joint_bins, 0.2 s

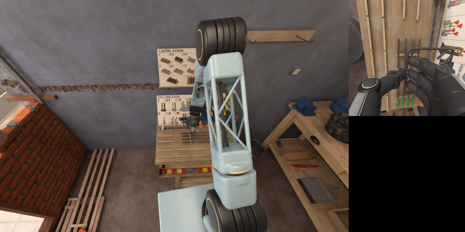R joints -1 39 -6 123 16 10 -12, 639 -46 237, 16 -3 -99, 98 -11 17, 0, tips 0 -13 175, 30 10 178, 0 10 178, -30 10 178. Torso joints 728. Base. Camera 19 191 1079, 67 -11 -74, -16 -99 0

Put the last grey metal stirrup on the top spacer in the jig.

142 119 126 126 129 141 111 1 128 128 128 128 128 128 128 128 128 128 128 128 128 128 128 128
